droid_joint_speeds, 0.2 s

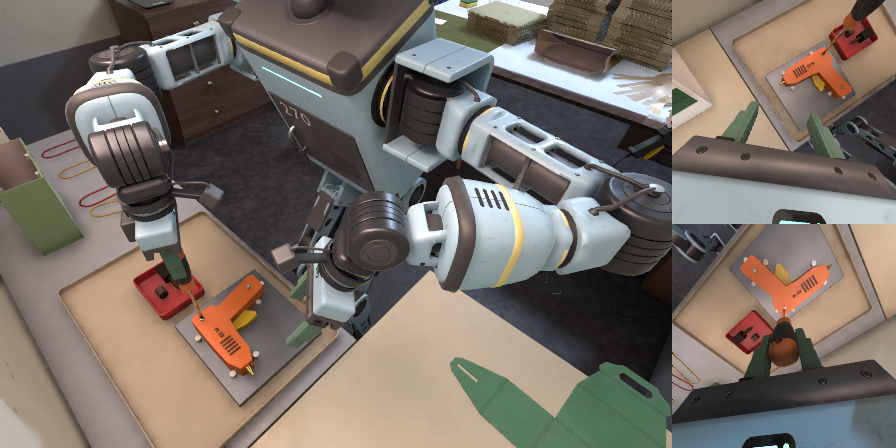R joints 116 -6 -83 67 -91 96 99, 502 100 221, 1 1 -100, 43 90 1, 32. L joints 117 85 -91 132 -91 61 4, 425 304 206, 36 -34 -87, -70 -72 -1, 68. Torso joints 424. Base. Camera 606 555 712, -50 -49 -71, -70 71 1

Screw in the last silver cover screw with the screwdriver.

[-0.04, -0.03, 0.08, -0.01, -0.11, 0.08, 0.62, 0.99, 0.01, 0.00, 0.01, 0.00, 0.01, 0.01, 0.00, 0.38, -0.004, 0.000, 0.000, 0.00]
